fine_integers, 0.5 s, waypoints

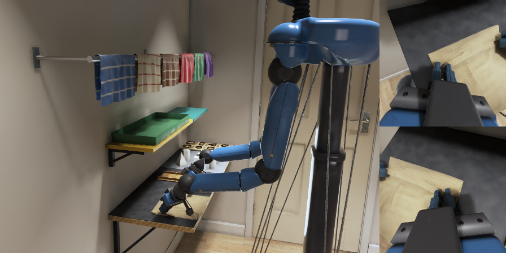R 545 -73 786, 57 36 -74, 53 -85 0, 14. L 545 134 785, 56 -37 -74, -56 -83 -1, 14. Base. Camera 106 1441 1468, 24 -95 -22, -97 -25 2
54523,-7263,78628,-26515,-7580,-10237,1375,54527,13439,78502,26321,-8138,10135,1377,0,0,0

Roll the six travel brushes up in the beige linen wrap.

53381,-7976,80003,-26515,-7578,-10237,1675,53435,14230,79958,26322,-8133,10149,1677,-3,3,0
